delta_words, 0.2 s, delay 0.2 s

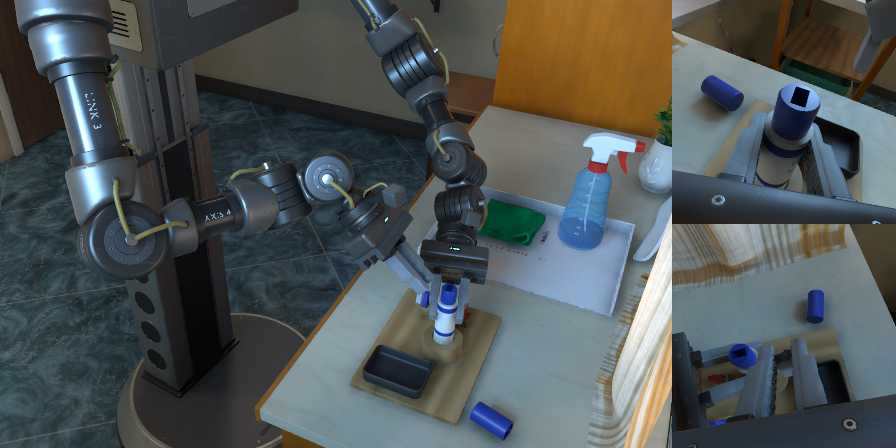R 130 634 759, 67 67 -34, -45 0 -89, 14. L 178 723 786, -21 36 -91, -97 0 22, 31. Base. Camera 827, 0 57 82, 100 0 0

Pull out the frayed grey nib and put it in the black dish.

R left 30 down 77 near 17 tipaway 6 tipleft 12 close 14 L right 0 tipaway 0 close 31
